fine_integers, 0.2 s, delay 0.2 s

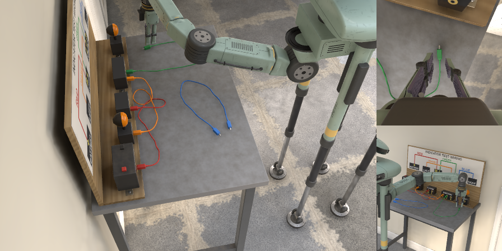R 734 -391 896, 13 3 -99, 22 -98 0, 28. Base. Camera 763 974 1963, -8 -62 -78, -98 17 -3
73364,-39134,89578,-30982,-3473,-2043,2789,0,0,0

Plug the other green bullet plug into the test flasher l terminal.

73369,-39250,88528,-30934,-3830,-2039,2788,3,1,2
